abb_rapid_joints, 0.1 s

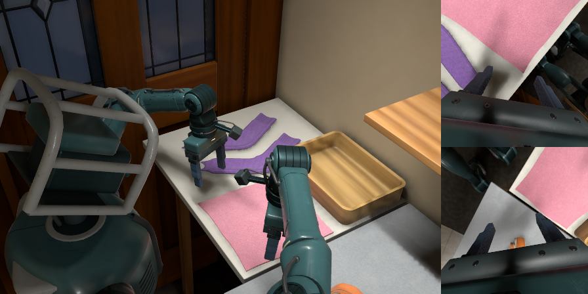R joints 119 18 -97 95 -58 88 -77, 399 -10 971, -5 7 -100, 48 88 3, 81. L joints 71 74 -47 128 103 -104 2, 340 282 916, 7 -13 -99, -80 -60 2, 82. Torso joints 245. Base. Camera 112 -632 1731, 21 76 -61, 96 -27 0
T_ROB_R: MoveAbsJ [119.5,18.5,-97.1,94.6,-58.1,87.7,-77.2], vmax, fine, tool0;
T_ROB_R: g_MoveTo 80.6;
T_ROB_L: MoveAbsJ [71.5,73.6,-47.1,127.8,102.9,-104.4,1.8], vmax, fine, tool0;
T_ROB_L: g_MoveTo 82.4;
Set_torso [245.3];
Set_base [0.0,0.0,0.0];

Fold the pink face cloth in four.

T_ROB_R: MoveAbsJ [120.0,16.8,-101.2,97.2,-56.8,79.2,-58.5], vmax, fine, tool0;
T_ROB_R: g_MoveTo 57.6;
T_ROB_L: MoveAbsJ [69.8,74.2,-46.9,129.1,103.4,-102.3,-6.6], vmax, fine, tool0;
T_ROB_L: g_MoveTo 58.4;
Set_torso [244.4];
Set_base [-0.1,-0.1,0.0];
